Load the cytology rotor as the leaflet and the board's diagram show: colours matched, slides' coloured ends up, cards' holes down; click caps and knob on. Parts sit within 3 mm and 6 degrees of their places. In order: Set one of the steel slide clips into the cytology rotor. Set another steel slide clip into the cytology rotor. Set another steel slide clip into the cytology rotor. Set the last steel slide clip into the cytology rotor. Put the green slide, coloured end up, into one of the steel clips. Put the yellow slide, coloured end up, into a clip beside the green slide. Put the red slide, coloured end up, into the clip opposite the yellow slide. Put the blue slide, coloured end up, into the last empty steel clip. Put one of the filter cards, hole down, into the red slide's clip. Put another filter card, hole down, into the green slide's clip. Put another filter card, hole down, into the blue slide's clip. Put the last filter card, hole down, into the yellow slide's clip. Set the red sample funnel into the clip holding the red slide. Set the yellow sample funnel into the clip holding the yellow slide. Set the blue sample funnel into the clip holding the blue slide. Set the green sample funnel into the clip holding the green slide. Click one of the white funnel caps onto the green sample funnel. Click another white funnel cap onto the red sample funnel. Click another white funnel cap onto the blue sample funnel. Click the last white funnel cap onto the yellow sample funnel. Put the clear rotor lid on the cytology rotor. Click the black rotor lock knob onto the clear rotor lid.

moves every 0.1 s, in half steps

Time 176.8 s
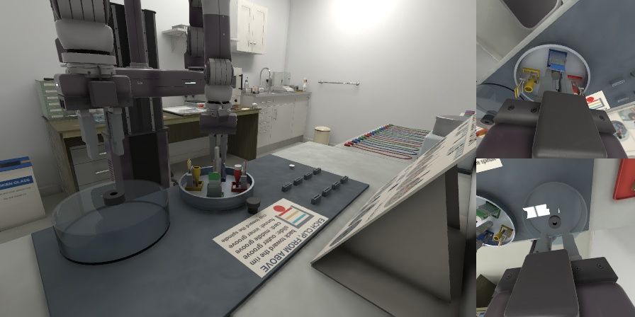C521 R444535344500600500430500429028e426417373 L488557400500600499600500500017e482435424

hold
L499506504
L499494504
L500490503
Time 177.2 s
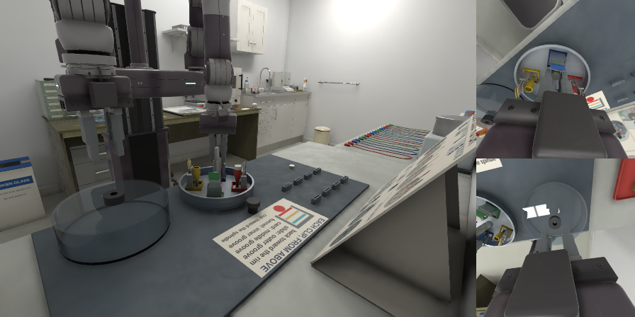C521 R444535343500600500430500429028e426418374 L488557400500600499600500500017e482434424

L500486503
hold
hold
hold
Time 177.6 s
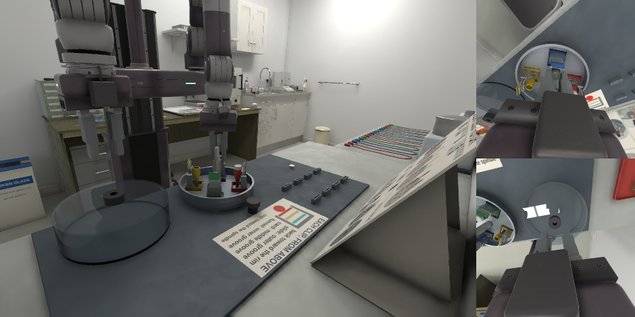C521 R444535344500600500430500429028e426417374 L488555401500600499600500500017e482433425

hold
hold
hold
L499498504
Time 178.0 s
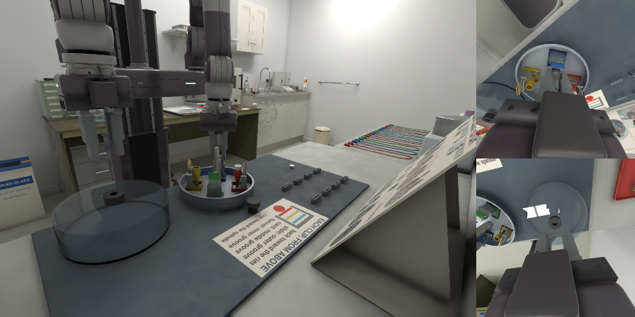C521 R444535343500600500430500429028e426417374 L488555400500600499600500500017e482433425

hold
hold
hold
hold
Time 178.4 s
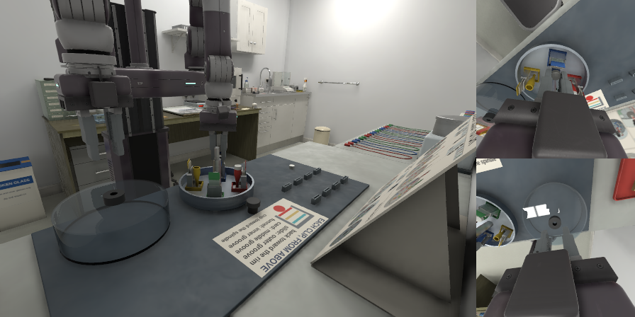C521 R444535343500600500430500429028e426417374 L488555401500600499600500500017e482433425

L499504504
L499510504500500500511
hold
L500496503
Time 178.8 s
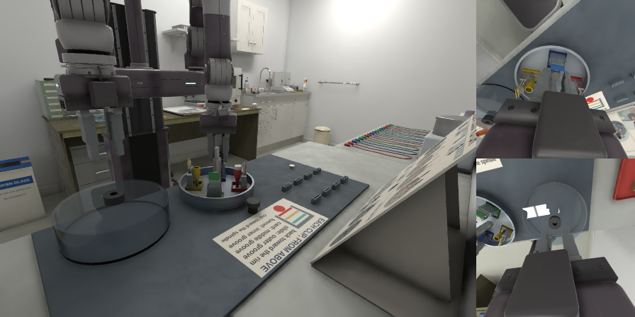C521 R444535343500600500430500429028e426417374 L488557401500600499600500500028e482434424

L505472503
L513452509500504500500
L543450526500516500500
L576464542500528500500
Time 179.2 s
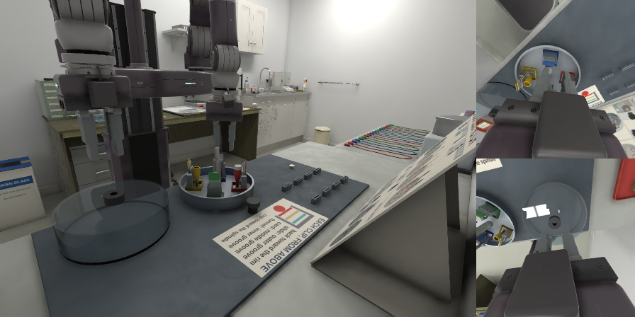C521 R444535343500600500430500429028e426417374 L494548404500600499600500492028e484427429

L599488554500536500500
L609510558500540500503
L609522561501540498500
L609526561501540498500
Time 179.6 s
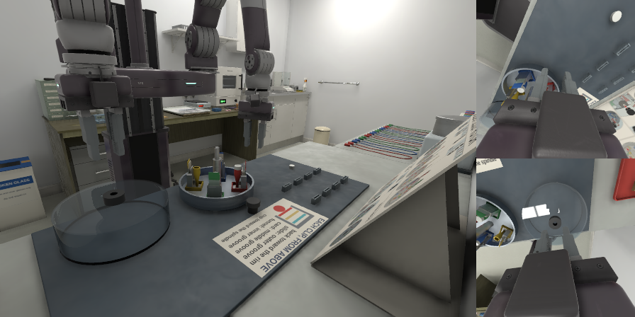C521 R445535344500600500430500429028e426417374 L517550416499600499594500465031e499428437

L609528561501542498500
L609530561500542497500
L607536559500540497500
L603544556501536498500
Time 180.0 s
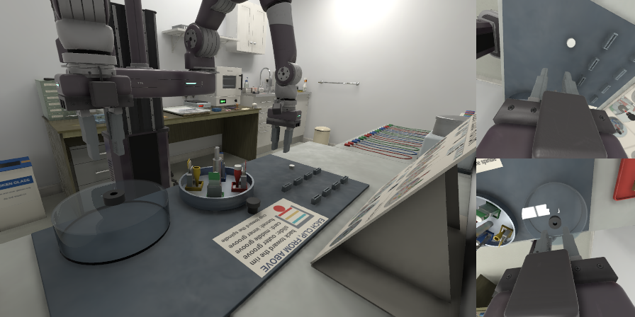C521 R444535344500600500430500429028e426417374 L539557428499600499579500439031e515435445

L577554543501528498500
L551558529500520497500
L524538515
L507514505
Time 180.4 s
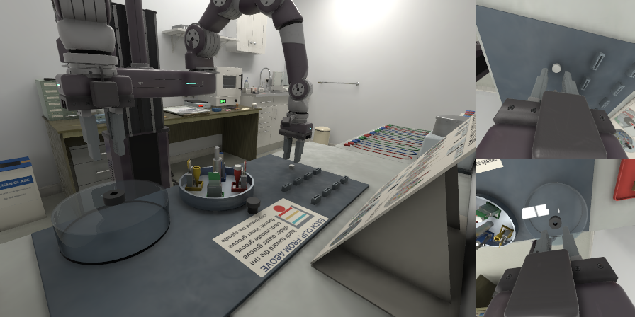C521 R445535344500600500430500429028e426417374 L549567433499600499572500430031e525446449

hold
hold
hold
hold
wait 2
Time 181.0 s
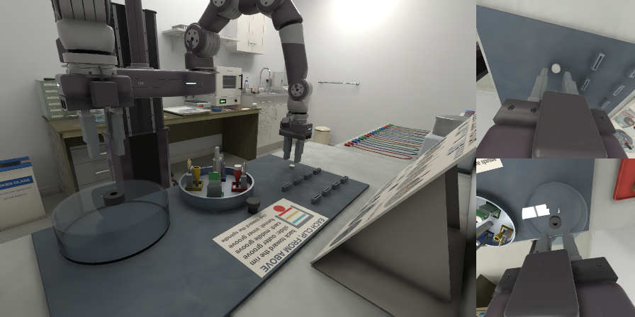C521 R445535344500600500430500429028e426417374 L549567433500600499572499430031e525446449

hold
L500512500
L502526501
L500530503
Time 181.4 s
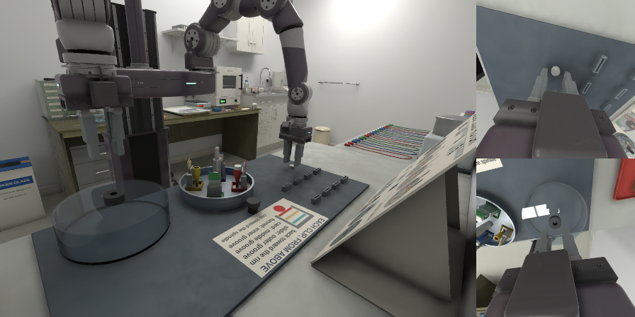C521 R444535344500600500430500429028e426417374 L549570433500600499572499430031e525449448

L500524503
L499514502501500498500
hold
hold
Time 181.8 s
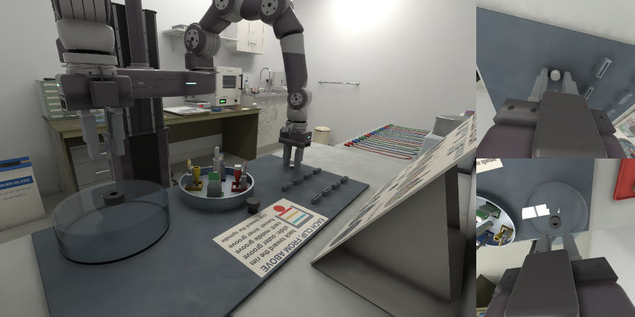C521 R444535344500600500430500429028e426417374 L549573433501600500572499430031e526452447

hold
hold
L499498502500500500479
hold
hold
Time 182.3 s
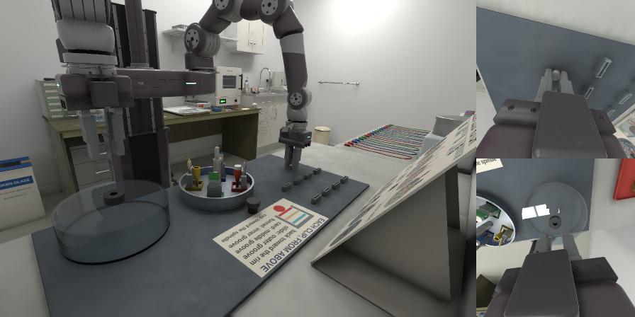C521 R445535344500600500430500429028e426417374 L549573433500600500572500430017e526452447

hold
L497494500500504500493
L487478493500518500500
L474460484500538500500
L454452475499568502500
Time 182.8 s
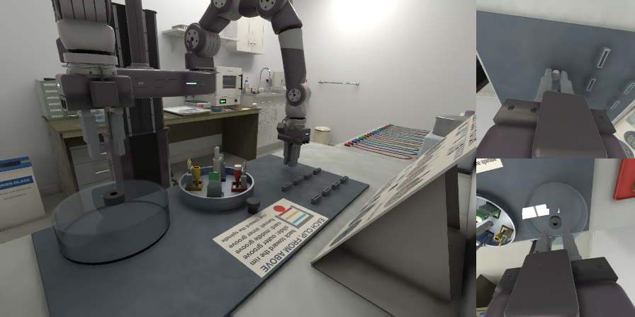C521 R445535344500600500430500429028e426417374 L547569432501600500561499421017e524448446

L438454466499590502500
L430456460500602500500
L430458460502604501500
L432460461500604503500
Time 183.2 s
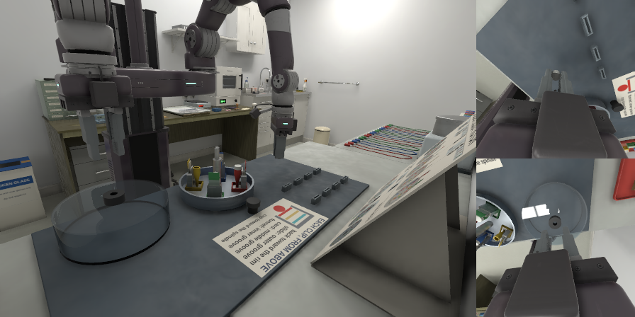C521 R444535344500600500430500429028e426417374 L534560423501600500496500400017e514438441

L431460463500604503500
L429460462499604502500
L430460460499604502500
L432460461500604503500
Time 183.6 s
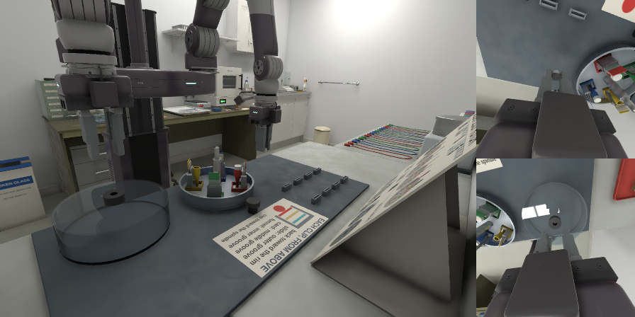C521 R444535344500600500430500429028e426417374 L519551415501600499428500430017e502430437

L432460461500604503500
L430460460499604502500
L431460458499604502500
L432458461500604500500
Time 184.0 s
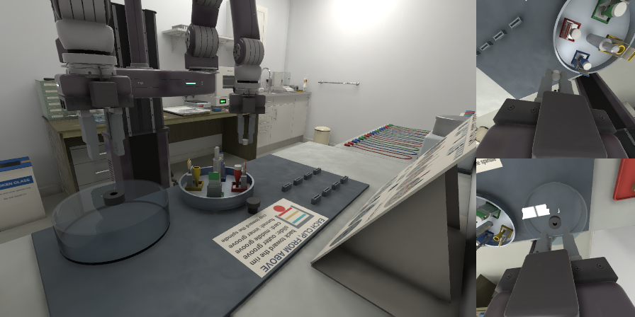C521 R444535344500600500430500429028e426417374 L505543406501600499400501499017e491424434

L432460461499604502500
L430460460499604502500
L430464460502606501500
L433474460500604500500
